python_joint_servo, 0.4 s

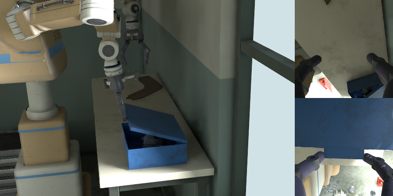R joints 109 42 -126 133 -63 -13 -95, 313 -284 165, 14 0 -99, 0 -100 0, 64, tips 0 -41 146, 0 40 146. L joints 104 28 -106 95 -70 14 -41, 417 182 222, 0 -17 -99, 94 -33 6, 80, tips 0 48 146, 0 -48 147. Torso joints 567. Base. Camera 223 -1614 700, 13 93 -34, 99 -15 -4
right.servo_j([1.908, 0.742, -2.194, 2.317, -1.105, -0.219, -1.661])
right.gripper.move(0.064)
right.move_thumb(0.000, -0.041, 0.146)
right.move_index(0.000, 0.040, 0.146)
left.servo_j([1.809, 0.488, -1.847, 1.663, -1.222, 0.245, -0.718])
left.gripper.move(0.080)
left.move_thumb(0.000, 0.048, 0.146)
left.move_index(0.000, -0.048, 0.147)
torso.move(0.567)
base.move(0.000, 0.000, 0.000)

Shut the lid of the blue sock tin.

right.servo_j([1.699, 0.717, -2.186, 2.143, -1.055, -0.220, -1.795])
right.gripper.move(0.049)
right.move_thumb(0.000, -0.026, 0.144)
right.move_index(0.000, 0.018, 0.142)
left.servo_j([1.810, 0.489, -1.846, 1.665, -1.223, 0.245, -0.717])
